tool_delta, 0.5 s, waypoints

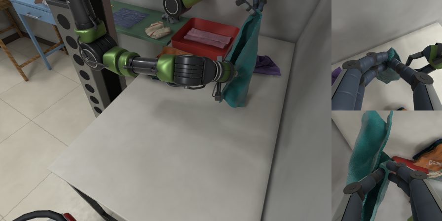R 205 445 550, 35 65 68, -93 27 23, 0, tips 0 -9 147, 12 7 149, -12 8 148. L 269 247 616, 44 74 -52, -82 10 -56, 0, tips 0 10 145, 12 -6 144, -12 -5 147. Base. Camera 659, 0 76 65, 100 0 0

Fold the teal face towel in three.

R507497488500505500501t500516493i500487494m500489495 L502500505500496491500t500491496i500504498m500509495 B500500500
